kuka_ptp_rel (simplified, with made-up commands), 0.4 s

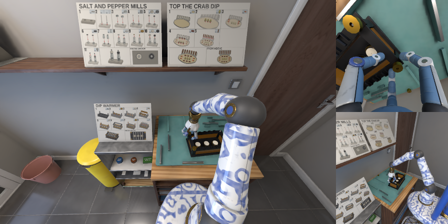R joints 23 33 27 104 -19 48 -12, 521 -18 108, 1 0 -100, 90 43 1, 42, tips 0 -28 146, 24 14 146, -27 15 147. Torso joints 581. Base. Camera 24 149 755, 76 -1 -65, -2 -100 0

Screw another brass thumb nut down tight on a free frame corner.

PTP_REL {A1 -1.75, A2 -1.63, A3 0.19, A4 3.01, A5 0.30, A6 -1.49, A7 2.44}
GRIP(38.9)
SET_middle({middle_x 1.4, middle_y -0.5, middle_z 0.1})
